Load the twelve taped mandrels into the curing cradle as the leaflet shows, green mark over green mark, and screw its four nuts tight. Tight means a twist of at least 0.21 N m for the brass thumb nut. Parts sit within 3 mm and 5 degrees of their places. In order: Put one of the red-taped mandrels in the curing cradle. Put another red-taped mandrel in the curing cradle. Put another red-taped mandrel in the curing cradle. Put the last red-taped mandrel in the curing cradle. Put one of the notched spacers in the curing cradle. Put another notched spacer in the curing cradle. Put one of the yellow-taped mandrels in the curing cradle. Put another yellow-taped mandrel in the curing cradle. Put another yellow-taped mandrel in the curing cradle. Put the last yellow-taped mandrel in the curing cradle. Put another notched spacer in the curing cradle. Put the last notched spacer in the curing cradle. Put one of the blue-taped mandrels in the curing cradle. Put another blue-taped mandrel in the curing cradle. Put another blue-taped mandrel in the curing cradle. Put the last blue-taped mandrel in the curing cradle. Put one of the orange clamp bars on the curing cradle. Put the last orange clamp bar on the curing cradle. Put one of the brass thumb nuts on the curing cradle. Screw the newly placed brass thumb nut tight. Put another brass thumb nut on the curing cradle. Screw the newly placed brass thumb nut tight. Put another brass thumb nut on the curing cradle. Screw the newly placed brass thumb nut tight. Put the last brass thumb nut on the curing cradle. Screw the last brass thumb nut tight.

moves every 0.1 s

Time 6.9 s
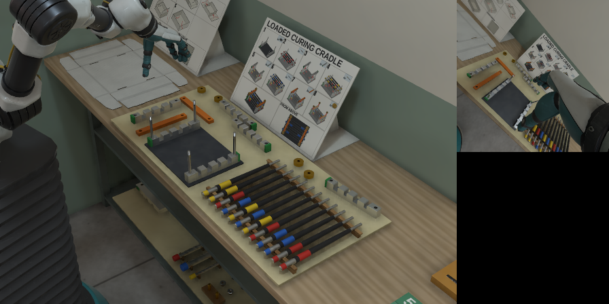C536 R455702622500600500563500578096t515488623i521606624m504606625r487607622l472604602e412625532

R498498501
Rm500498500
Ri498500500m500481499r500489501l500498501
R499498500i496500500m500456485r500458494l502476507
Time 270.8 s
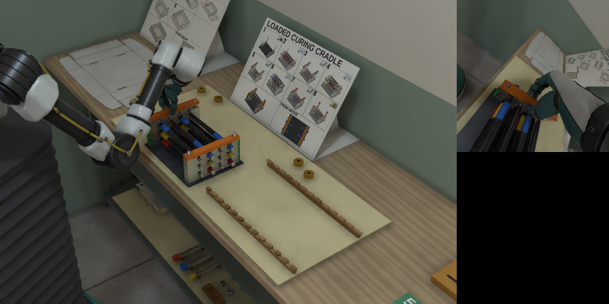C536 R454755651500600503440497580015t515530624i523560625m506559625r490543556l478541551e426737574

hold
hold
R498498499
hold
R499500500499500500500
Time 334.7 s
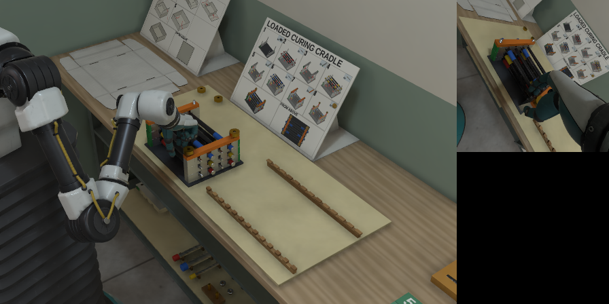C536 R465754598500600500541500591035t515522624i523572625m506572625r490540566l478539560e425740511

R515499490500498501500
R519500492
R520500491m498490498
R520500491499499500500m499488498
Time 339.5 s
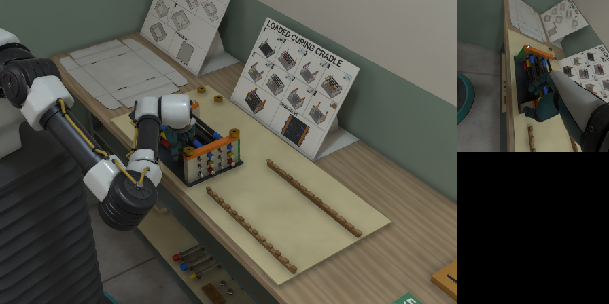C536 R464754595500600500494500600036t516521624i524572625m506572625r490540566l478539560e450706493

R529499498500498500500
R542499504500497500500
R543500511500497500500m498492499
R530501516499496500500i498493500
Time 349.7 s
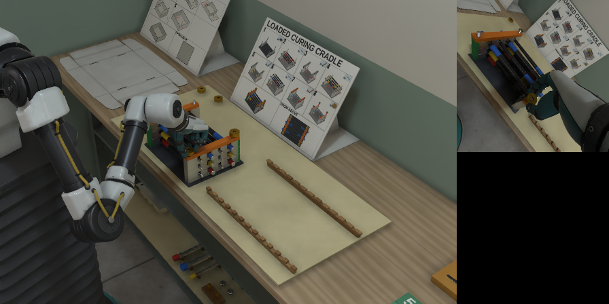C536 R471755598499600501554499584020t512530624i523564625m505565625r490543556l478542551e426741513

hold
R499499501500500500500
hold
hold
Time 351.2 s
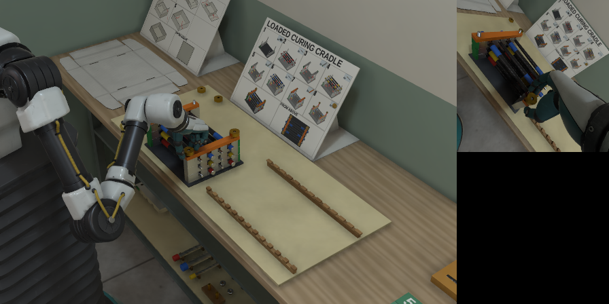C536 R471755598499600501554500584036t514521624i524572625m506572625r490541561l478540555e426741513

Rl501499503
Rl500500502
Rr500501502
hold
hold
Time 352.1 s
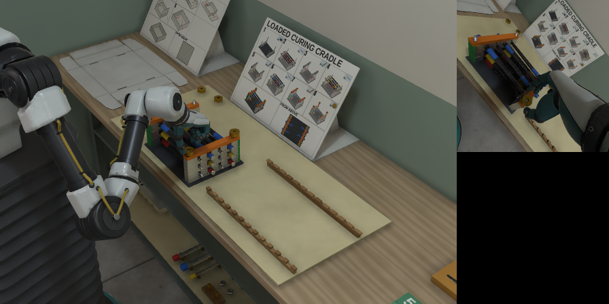C536 R472750599500600500555500583040t514519624i524575625m506574625r490540566l478539560e429740514

R507483514
R511491522500501500500
R512497524
R510499520
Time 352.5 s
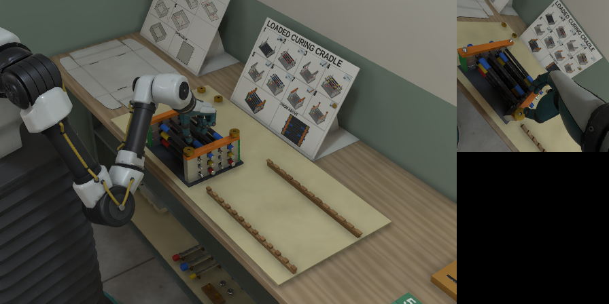C536 R477747606500600500556500583040t514519624i524575625m506574625r490540566l478539560e429745531

R505499512
R501499504
hold
hold
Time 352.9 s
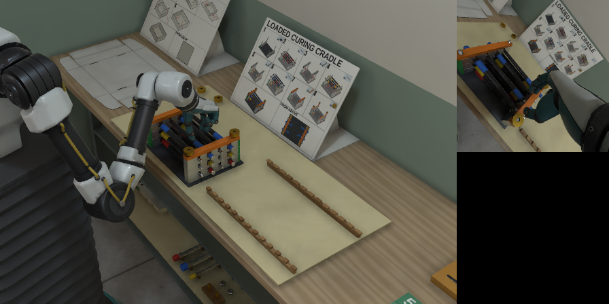C536 R478747608500600500556500583040t514519624i524575625m506574625r490540566l478539560e428747537

hold
hold
R498498501
R498498501
hold
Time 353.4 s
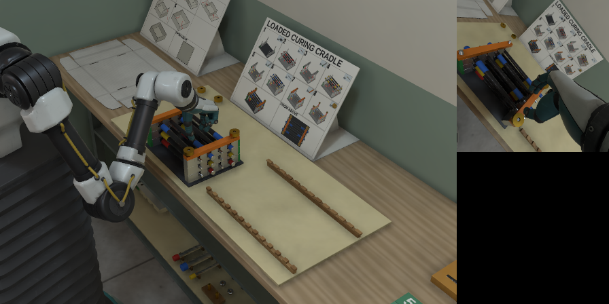C536 R477747608500600500556500583040t514519624i524575625m506574625r490540566l478539560e427747537

hold
B500501500
B504507500
B509519500
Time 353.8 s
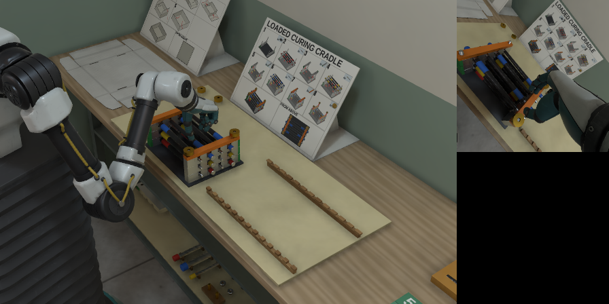C536 R477747608500600500556500583040t514519624i524575625m506574625r490540566l478539560e427747538

B516533500
B521544500
R497498507 B525552500
B527555500
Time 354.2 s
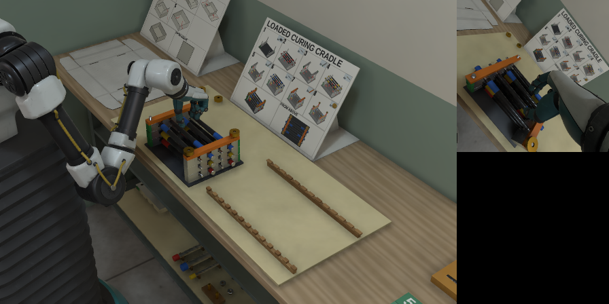C536 R469746626500600500556500583040t514519624i524575625m506574625r490540566l478539560e418747557

B526553499
B524548499
B519540500
B513528500
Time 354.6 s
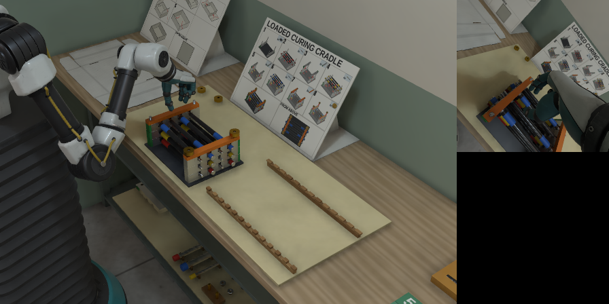C536 R460747647500600500556500583040t514519624i524575625m506574625r490540566l478539560e410746575

B506513500
hold
hold
hold
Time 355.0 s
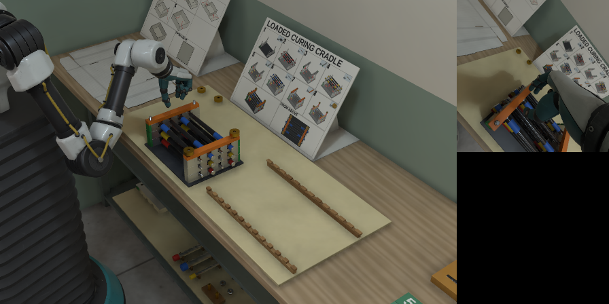C536 R459746649500600500556500583040t514519624i524575625m506574625r490540566l478539560e409746578

hold
hold
hold
hold
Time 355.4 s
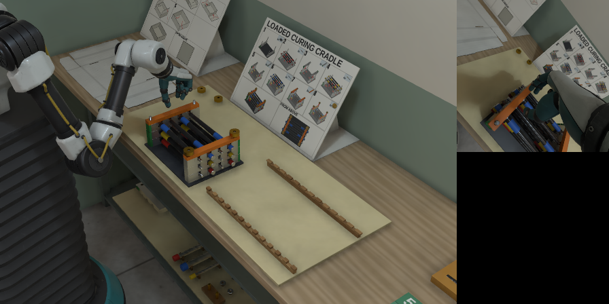C536 R458746650500600500556500583040t514519624i524575625m506574625r490540566l478539560e408747579

hold
hold
hold
R504498511
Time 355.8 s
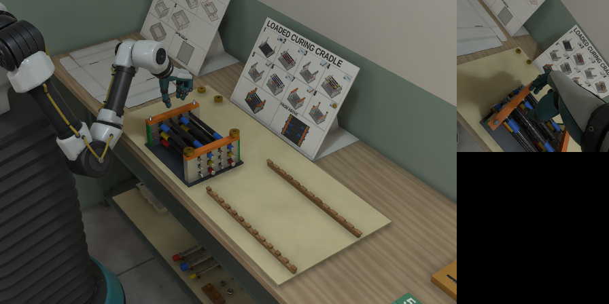C536 R459747650500600500556500583040t514519624i524575625m506574625r490540566l478539560e408747579

R511498522500501500500
R518499535
R522499542
R525498547500502499500
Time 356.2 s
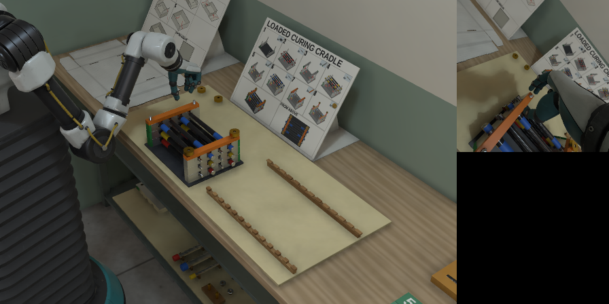C536 R465747662499600500557500582040t514519624i524575625m506574625r490540566l478539560e408746598

R527498549
R528500551500502499500
R528502550500503499500
R527507549
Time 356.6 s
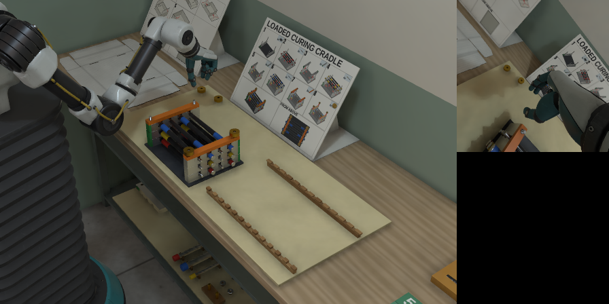C536 R477747683499600500560501580040t514519624i524575625m506574625r490540566l478539560e411738620

R526513547500502499500
R524524542501503499500
R520534536501503499500
R514539524
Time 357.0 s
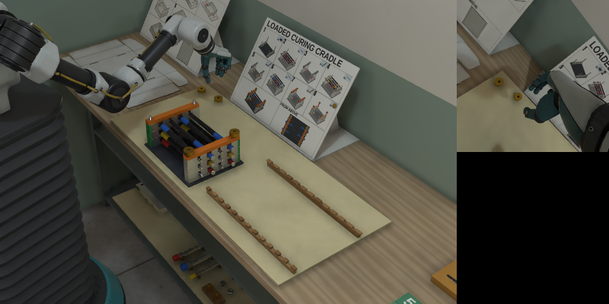C536 R487757701499600499562501578040t514519624i524575625m506574625r490540566l478539560e415728632

R508538515
R503532507501501499500
R501523502501502499500
R500512500
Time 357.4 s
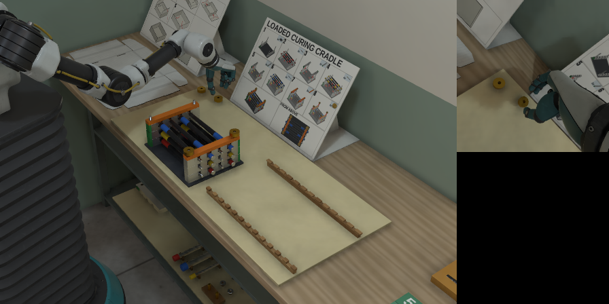C536 R489770705499600500563501578040t514519624i524575625m506574625r490540566l478539560e415726634

hold
hold
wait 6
R499498499
hold
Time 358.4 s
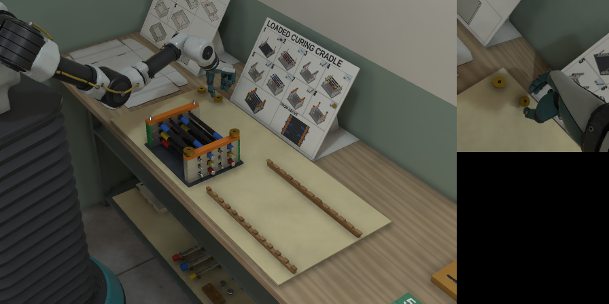C536 R490772705500600500564500577040t514519624i524575625m506574625r490540566l478539560e415726634

hold
hold
R498503500500499499500
R498509500
R498514500
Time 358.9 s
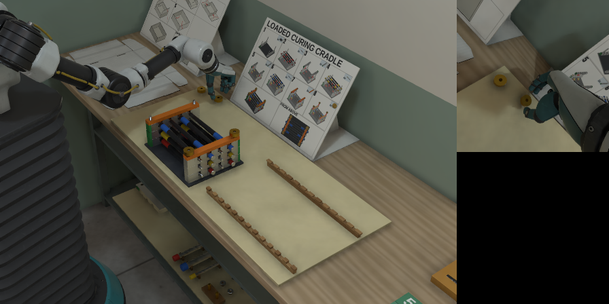C536 R489775705500600500563500578040t514519624i524575625m506574625r490540566l478539560e415727633

R498513501
R498509500
R499504500
R499501499
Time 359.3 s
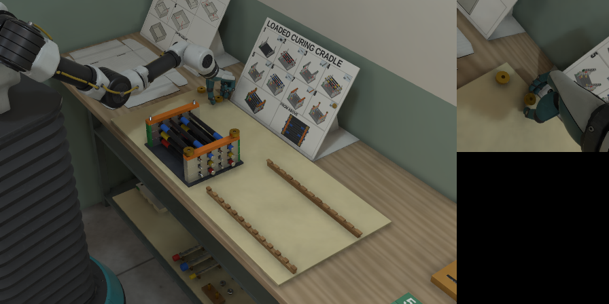C536 R489779705500600500563500578040t514519624i524575625m506574625r490540566l478539560e415727633

R499499500
hold
hold
Rt501506500i500495500m500495500
Rt501512500i500489500m500489500
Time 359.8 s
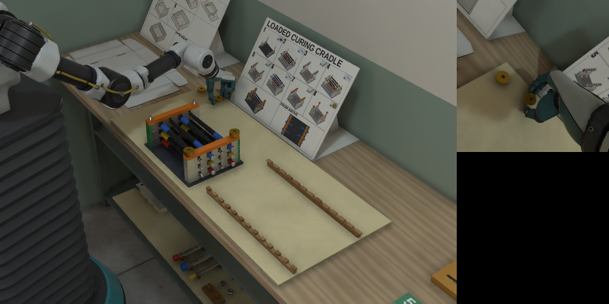C536 R489779705500600500563500578035t515522624i524572625m506572625r490540566l478539560e415727633

Ri500489500m500489500
Rt500501500i499500500m500501500
Rt500504498i499501499m500502499r500500498l501500499
Rt501510497i499498499m500499498r500500497l501500497
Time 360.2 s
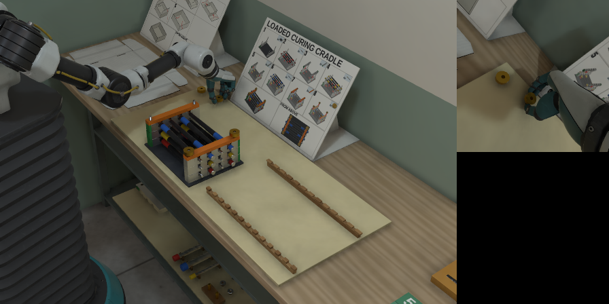C536 R489779705500600500563500578026t515528624i523569625m506568625r490540565l479539559e415727633

Rt501512497i500495499m500496499
Ri500493499m500494499r500500497l501500497
Ri499492498r500500497
Rt501510497i499492498m499493498l500500498
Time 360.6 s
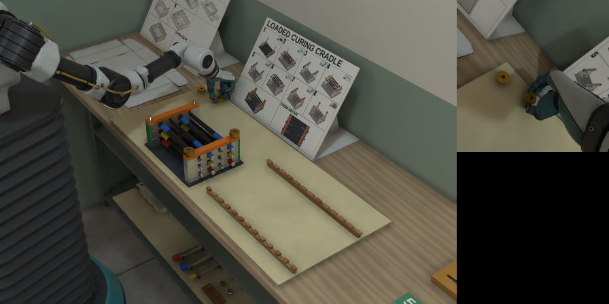C536 R489779705500600500563500578023t515529624i524568625m507567625r490540561l479540556e415727633

Rt501511497i499492498r500500497l500500498
R499496500t501512497l500500498
R499490499
R498482499500499500500r500501497l500501498
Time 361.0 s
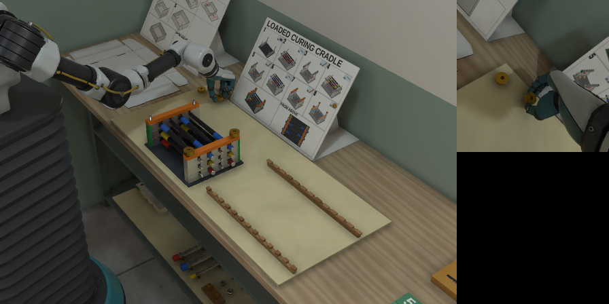C536 R489777705501600500563500578023t515529624i524567625m506566625r490540559l479540553e415727633

R498472498500497500500
R497463497500495500500
R495455492500492500500r500501499l500501499
R492452486500490500500
